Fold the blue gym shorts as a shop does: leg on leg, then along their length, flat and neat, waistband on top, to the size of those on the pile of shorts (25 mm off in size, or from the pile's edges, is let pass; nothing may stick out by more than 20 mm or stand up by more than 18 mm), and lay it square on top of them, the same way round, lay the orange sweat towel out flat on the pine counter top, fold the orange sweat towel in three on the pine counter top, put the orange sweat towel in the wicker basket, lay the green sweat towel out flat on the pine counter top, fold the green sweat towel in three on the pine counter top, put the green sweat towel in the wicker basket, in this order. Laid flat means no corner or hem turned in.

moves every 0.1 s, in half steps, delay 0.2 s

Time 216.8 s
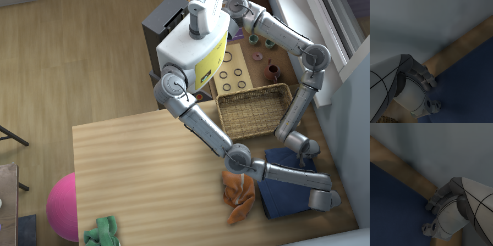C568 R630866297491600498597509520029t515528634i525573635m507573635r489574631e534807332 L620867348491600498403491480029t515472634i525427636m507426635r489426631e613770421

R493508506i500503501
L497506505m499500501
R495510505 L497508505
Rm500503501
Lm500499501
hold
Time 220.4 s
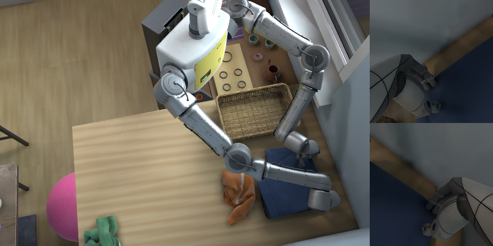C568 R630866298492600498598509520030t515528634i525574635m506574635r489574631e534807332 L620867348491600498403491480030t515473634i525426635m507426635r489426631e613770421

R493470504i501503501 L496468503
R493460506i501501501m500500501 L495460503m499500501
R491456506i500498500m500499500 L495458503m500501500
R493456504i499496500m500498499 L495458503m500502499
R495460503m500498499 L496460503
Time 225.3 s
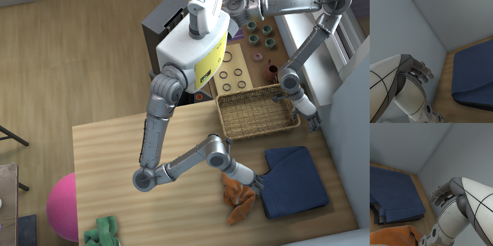C568 R546829313519597487583477450079t511503634i525599635m506599635r489599631e441833321 L612833376515597482435524573079t511497634i525401635m506401636r489401631e631743467

R496504489500506502500t500502500i500499500r500498500
R492510473503510504500t500506500i500496500m500498500r500496500
R488514462503512504500t500501500i500498500r500499500
R487518456505514505500t501503500i500496500m500495500r500497500
R486522454506518507500i500499500m500499500r500497500
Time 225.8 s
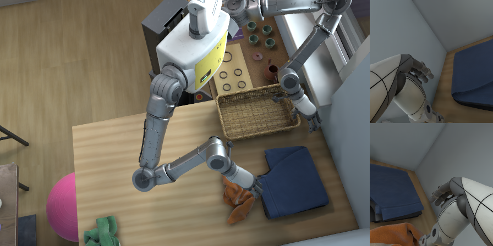C568 R545832307517598488581479445073t511507634i525596635m506597635r489596631e440833321 L612833376515597482435524573079t511497634i525401635m506401636r489401631e631743467

R486526452506520507500t500507500i500496500m500499500r500494500
R486530452506520507500t500501500i500499500m500499500r500499500
R486534452506520507500t500503500i500495500m500495500r500497500
R486536454506522509500t500503500i500496500r500497500
R487540456506522509500t501504500i500495500m500495500r500495500
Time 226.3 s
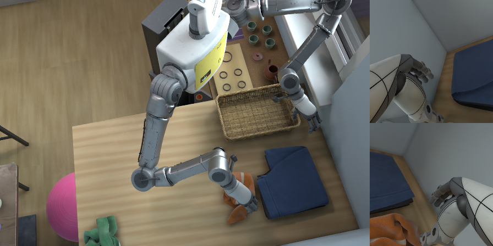C568 R541839295510599492572487432067t512510634i525593635m506595635r489593631e439833322 L612833376515597482435524573079t511497634i525401635m506401636r489401631e631743467

R489542457506522509500t501504500i500496500m500495500r500496500
R490544461506522507500t500503500i500498500m500499500r500496500
R491544467506520507500t500501500m500499500r500499500
R490546471506516507500t500503500i500497500m500497500r500498500
R491546475505512505500t500504500m500498500
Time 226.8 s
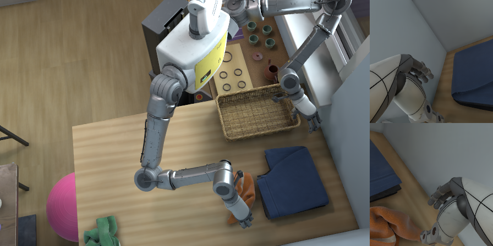C568 R538851283501600498557497418057t513515634i524587635m506588635r489587631e442835322 L612833376515597482435524573079t511497634i525401635m506401636r489401631e631743467

R494548479505510503500t501511499i500494500m500496500
R494548483505508503500t500501500i500499500m500498500
R495544487503508504500t500498500
R496538489502506502500
R496532493502506502500
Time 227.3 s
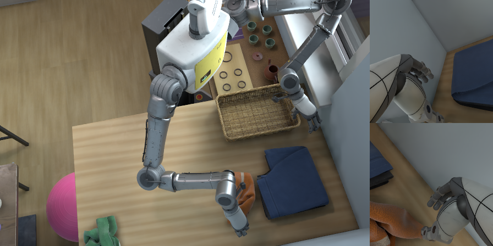C568 R535865276496600504548505412048t513520634i524583635m506585635r489585631e444839325 L612833376515597482435524573079t511497634i525401635m506401636r489401631e631743467

R498518498
R500504502
hold
hold
hold
hold
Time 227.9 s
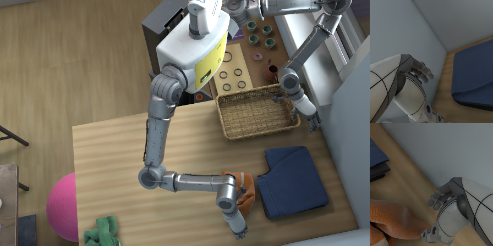C568 R535870275496600505546507411051t513517634i524584635m506584635r489585631e445841326 L612833376515597482435524573079t511497634i525401635m506401636r489401631e631743467

R498500502
R500504502
R501510504
R503514504
R503516504
R503516504
R501512504
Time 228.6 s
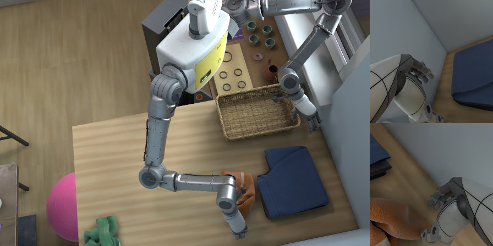C568 R536873275496600505546507411051t513517634i524584635m506584635r489585631e445842327 L612833376515597482435524573079t511497634i525401635m506401636r489401631e631743467

R501508504
hold
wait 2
R498500502
R498502502
R498504502
